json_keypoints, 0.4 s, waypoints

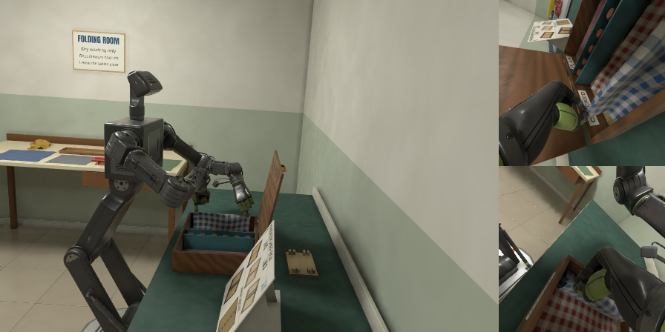R 297 33 110, 1 0 -100, -13 99 0, 0, tips 15 29 124, 18 43 123, 6 45 63, -10 43 56, -22 42 51. L 525 57 110, 45 6 -89, -13 99 0, 0, tips 16 -41 123, 16 -56 124, 6 -45 62, -10 -43 56, -22 -42 51. Base. Camera 716 -1806 777, -10 97 -23, 99 12 6
{"right": {"points": [296.6, 33.0, 230.2, 298.6, 23.2, 110.2, 296.0, 43.0, 110.2], "thumb": [14.7, 28.9, 124.1], "index": [18.1, 42.7, 122.6], "middle": [6.3, 45.0, 62.7], "ring": [-10.1, 42.7, 55.6], "little": [-21.9, 41.8, 50.7]}, "left": {"points": [470.6, 49.0, 216.8, 523.8, 66.5, 110.2, 526.4, 46.7, 110.1], "thumb": [16.0, -41.1, 122.8], "index": [16.3, -55.5, 123.7], "middle": [6.5, -45.2, 62.5], "ring": [-9.7, -42.6, 55.9], "little": [-21.9, -41.6, 50.9]}, "base": [0.0, 0.0, 0.000]}

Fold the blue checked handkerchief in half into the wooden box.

{"right": {"points": [299.3, 7.0, 202.1, 301.4, -1.9, 82.1, 298.8, 17.9, 82.2], "thumb": [16.0, 42.3, 120.3], "index": [19.2, 35.0, 119.2], "middle": [6.3, 45.1, 62.6], "ring": [-10.6, 42.1, 56.1], "little": [-21.5, 41.8, 50.7]}, "left": {"points": [474.4, 25.2, 190.1, 526.5, 42.2, 82.8, 529.2, 22.4, 82.9], "thumb": [16.6, -48.2, 120.0], "index": [17.1, -48.7, 121.5], "middle": [6.4, -44.4, 63.2], "ring": [-10.6, -42.5, 55.9], "little": [-21.2, -40.6, 52.0]}, "base": [-0.1, 0.7, 0.000]}
